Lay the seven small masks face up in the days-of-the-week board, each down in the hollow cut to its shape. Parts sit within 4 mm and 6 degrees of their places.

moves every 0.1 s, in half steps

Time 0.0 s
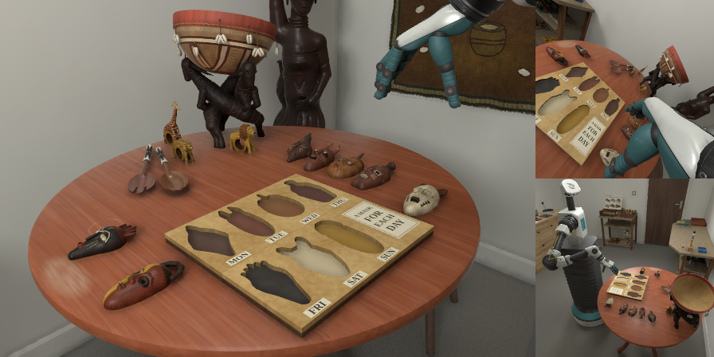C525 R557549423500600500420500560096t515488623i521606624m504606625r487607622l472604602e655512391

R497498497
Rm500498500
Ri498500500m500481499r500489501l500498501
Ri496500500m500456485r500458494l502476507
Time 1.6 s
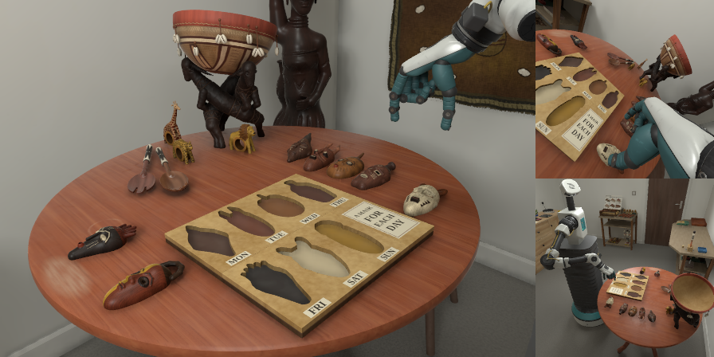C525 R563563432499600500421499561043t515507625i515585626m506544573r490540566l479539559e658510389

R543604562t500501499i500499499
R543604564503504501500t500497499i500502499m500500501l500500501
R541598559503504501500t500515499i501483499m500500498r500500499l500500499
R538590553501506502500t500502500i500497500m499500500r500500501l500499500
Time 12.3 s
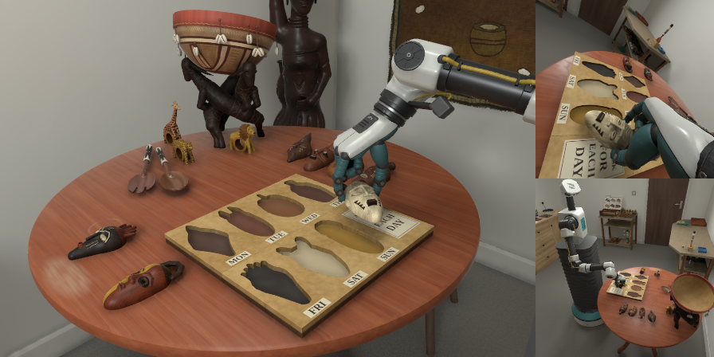C525 R536592425498600500403498477032t515512624i516574625m506545563r490542556l478541551e611544374

R409496398500442500500
R416498403500446500500
R429500418498454501500
R448500440498466501500
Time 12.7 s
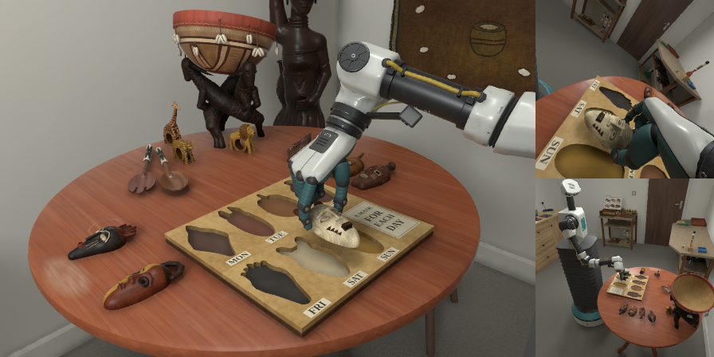C525 R516592403498600499421498438032t515512624i516574625m506545563r490542556l478541551e589546365

R468500462500478500500
R486502482
R497506493
R501504497
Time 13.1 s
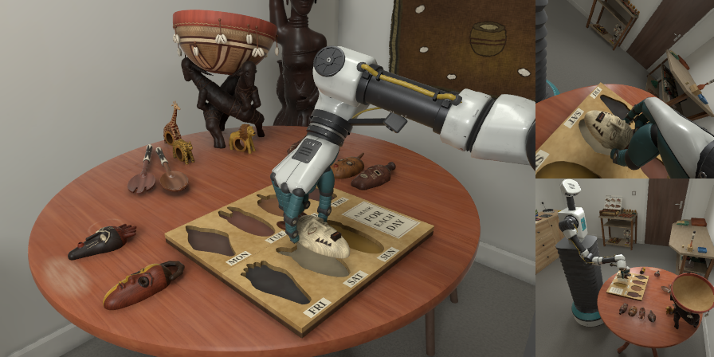C525 R512593399498600499428498431032t515512624i516574625m506545563r490542556l478541551e583545362

R501502497
R499500498
hold
hold
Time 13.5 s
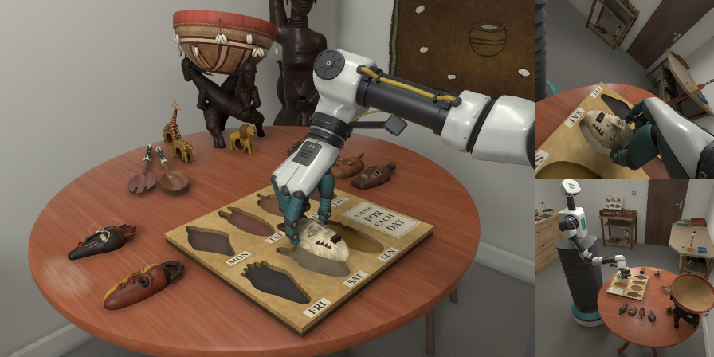C525 R512594399498600499428498431032t515512624i516574625m506545563r490542556l478541551e583545362

hold
hold
hold
R503496497
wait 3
R499502498500498500500
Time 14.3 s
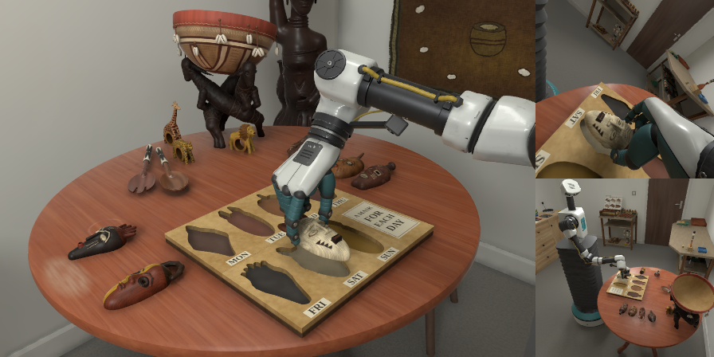C525 R512594398498600499428498431032t515512624i516574625m506545563r490542556l478541551e583545362

R500508500500496500500
R500518500
R500526500500496500500
R499528498
